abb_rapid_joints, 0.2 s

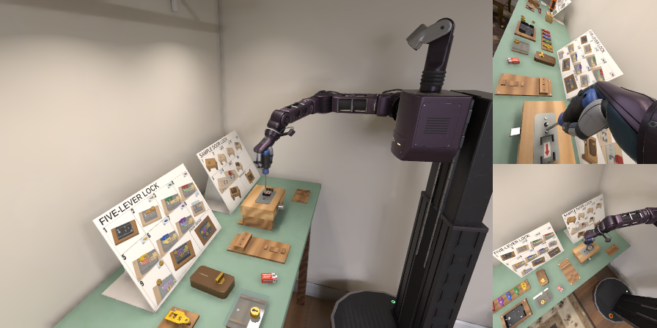R joints 89 26 -97 79 87 -46 16, 589 -3 236, -8 7 -99, 76 65 -2, 20, tips 12 20 104, 20 54 105, 5 52 105, -8 36 47, -18 35 43. Torso joints 767. Base. Camera 479 1021 652, 16 -92 -37, -99 -17 -2
MoveAbsJ [88.9,26.4,-97.4,79.1,86.7,-46.0,16.3], vmax, fine, tool0;
g_MoveTo 19.9;
Set_thumb [12.4,20.4,104.3];
Set_index [20.4,53.5,104.9];
Set_middle [5.2,52.3,104.5];
Set_ring [-8.2,35.8,47.2];
Set_little [-18.1,34.9,42.9];
Set_torso [767.3];
Set_base [0.0,0.0,0.0];

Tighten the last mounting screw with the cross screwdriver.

MoveAbsJ [92.4,25.6,-103.6,87.3,66.2,-50.5,57.6], vmax, fine, tool0;
g_MoveTo 5.1;
Set_thumb [13.6,36.1,100.3];
Set_index [18.7,43.8,101.7];
Set_middle [5.3,44.7,101.2];
Set_ring [-8.3,35.1,46.8];
Set_little [-17.5,34.1,43.5];
Set_torso [765.5];
Set_base [0.1,0.1,0.0];
